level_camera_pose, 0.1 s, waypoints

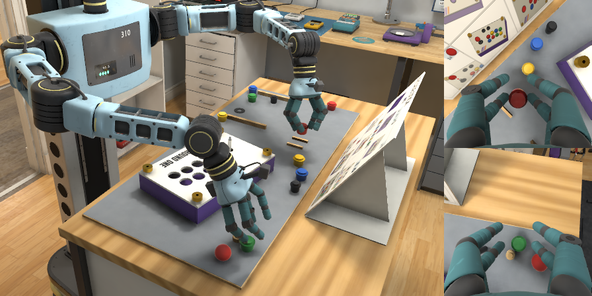R 88 602 693, 50 85 -16, -31 0 -95, 46, tips 18 -31 131, 19 31 131, -19 31 131, -19 -31 131. L 251 570 1076, 9 94 -33, -96 0 -28, 27, tips 19 22 131, 19 -21 131, -19 -23 132, -19 24 132. Base. Camera 679, 2 52 86, 100 -3 0
R522650423550585484469500405046t500500500i500500500m500500500r500500500 L563642519509594467404500472027t500500500i500500500m500500500r500500500 B500500500

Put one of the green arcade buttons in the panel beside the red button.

R522650423549585484469500405046i500501500 L528632501509594467404500473027i500499500m500504499r500495499
